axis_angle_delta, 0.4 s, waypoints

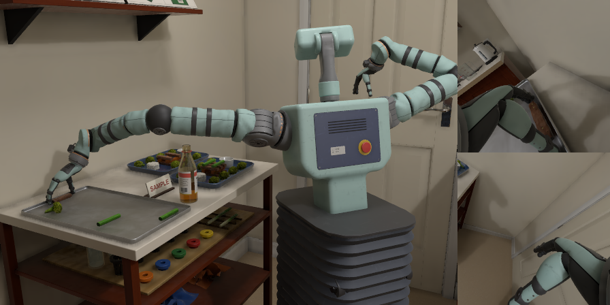R 354 -341 277, 0 0 -100, 100 0 0, 81, tips 13 -10 103, 18 89 104, 3 90 105. L 322 836 17, 15 14 -98, 67 -74 0, 81, tips 13 11 103, 20 -89 104, 6 -90 105. Base. Camera -1177 796 508, 91 -33 -25, -35 -94 -2

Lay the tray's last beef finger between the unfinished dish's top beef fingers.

right position: 0.0 0.1 0.0
left position: 0.0 0.0 -0.1; rotation: -0.82 -0.54 0.19 0.3; gripper: 5.6; thumb: -0.1 -1.0 0.1; index: 0.0 1.1 0.1; middle: 0.0 1.2 0.1
base: 0.0 0.0 0.0
